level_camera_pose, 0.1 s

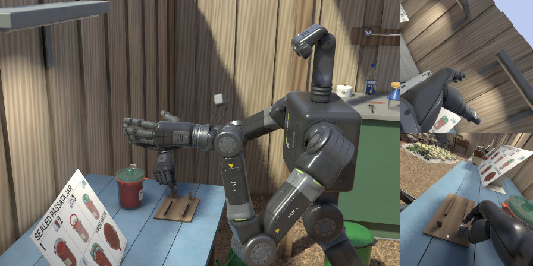R -94 791 1723, 31 94 -16, -27 -7 -96, 5, tips 15 32 124, 15 62 126, 7 43 74, -10 40 66, -21 39 59. L -131 343 1159, -69 -10 72, 73 -1 69, 96, tips 15 12 123, 21 -106 124, 4 -106 125, -13 -107 122, -28 -104 102. Base. Camera 1692, 0 31 95, 100 -2 0
R477698681531594484473493404005t500500500i500500500m500500500r500500500l500500500 L467586540431490572573499569096t500500500i500500500m500500500r500500500l500500500 B500500500

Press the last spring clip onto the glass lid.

R477698681531594484473493404000t500505500i501494500m500500499r500500499
